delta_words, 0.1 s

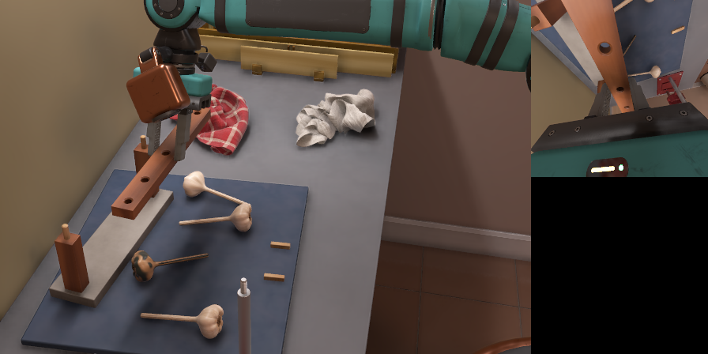R -149 617 920, -11 93 -35, 95 0 -32, 33. Camera 822, 0 59 81, 100 0 0

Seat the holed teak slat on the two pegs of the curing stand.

R left 67 up 4 away 5 tipaway 0 close 10
